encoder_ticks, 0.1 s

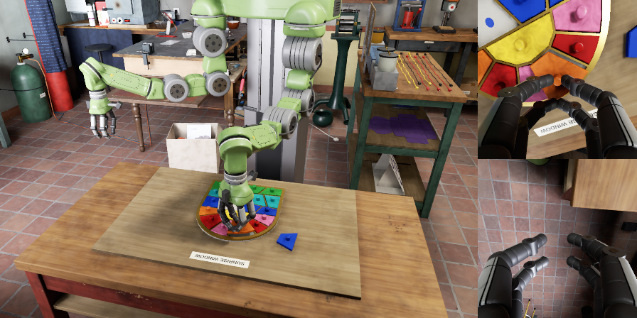R joints 36 -7 83 40 113 156 51, 440 -459 107, 0 0 -100, 90 44 0, 26, tips 18 -21 146, 18 21 147, -18 21 146, -18 -21 146. L joints 7 5 68 35 53 -138 -50, 567 255 55, 0 0 -100, 10 100 0, 7, tips 18 11 146, 18 -12 146, -18 -5 144, -18 6 144. Torso joints 723. Base. Camera 1224 714 716, -72 -49 -49, -56 83 -1
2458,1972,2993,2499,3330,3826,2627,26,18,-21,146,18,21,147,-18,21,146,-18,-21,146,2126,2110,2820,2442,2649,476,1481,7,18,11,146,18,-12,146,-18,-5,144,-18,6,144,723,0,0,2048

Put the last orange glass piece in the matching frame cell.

2458,1972,2993,2499,3330,3826,2627,27,18,-22,146,18,22,147,-18,20,146,-18,-21,146,2127,2111,2816,2443,2647,479,1478,0,18,-1,140,18,8,137,-18,7,138,-18,-6,138,723,0,0,2048
